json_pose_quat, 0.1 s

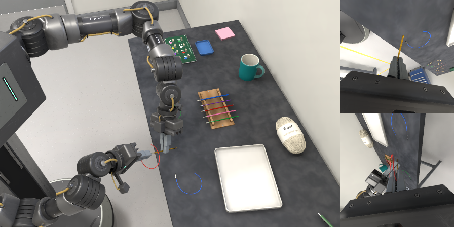R 513 168 149, 35 74 -57, -48 -38 -79, 2. L 544 240 103, 14 -49 -86, 93 -22 28, 3. Camera 857 -299 1081, -29 55 -78, 90 44 -3
{"right": {"position": [0.513, 0.168, 0.149], "rotation": [0.462, -0.830, 0.310, -0.039], "gripper": 0.002}, "left": {"position": [0.544, 0.240, 0.103], "rotation": [0.249, 0.775, 0.573, -0.092], "gripper": 0.003}}

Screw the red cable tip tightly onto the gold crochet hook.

{"right": {"rotation": [0.462, -0.829, 0.313, -0.035], "gripper": 0.004}, "left": {"position": [0.545, 0.240, 0.102], "rotation": [0.249, 0.775, 0.574, -0.092], "gripper": 0.000}}
